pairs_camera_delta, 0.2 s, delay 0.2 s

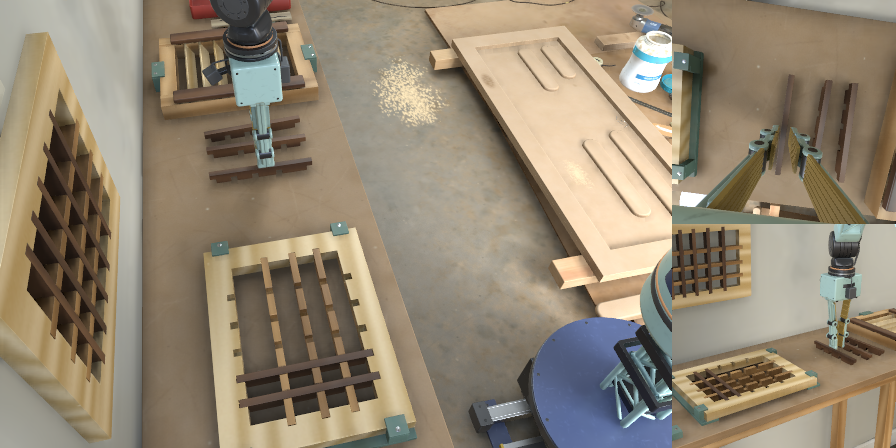R -145 -145 1109, -1 64 77, -22 -75 62, 20. Camera 825, 1 -64 -77

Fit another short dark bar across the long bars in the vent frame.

position x=+0 y=+11 z=+13 rotation rx=+0.1 ry=-0.1 rz=-0.1
